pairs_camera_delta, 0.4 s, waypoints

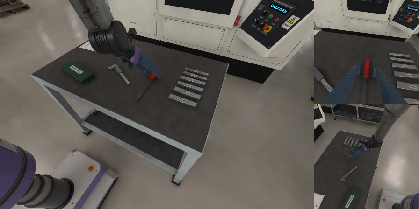R -25 -193 796, 28 1 96, 90 34 -27, 62. Camera 557, 0 -62 -79

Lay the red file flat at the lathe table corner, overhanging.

position x=+3 y=+10 z=+18 rotation rx=+0.0 ry=+0.1 rz=+0.0 grip=-40
